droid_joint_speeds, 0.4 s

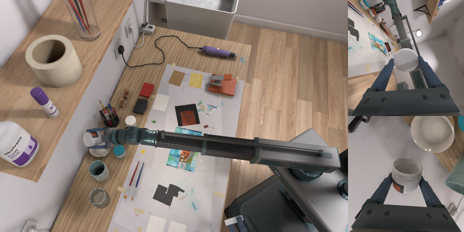R joints 37 188 174 0 -24 -32, 828 -765 148, 72 -55 -42, 34 81 -48, 66. L joints -9 59 43 90 -96 165, 487 -141 248, -26 -97 0, -25 7 97, 66. Torso joints 519. Camera 741 -158 1252, -25 -41 -88, -87 50 1

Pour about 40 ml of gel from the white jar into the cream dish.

[0.00, 0.000, 0.000, 0.00, 0.00, 0.00, 0.30, 0.00, 0.000, 0.000, 0.00, 0.00, 0.00, 0.31, 0.000]
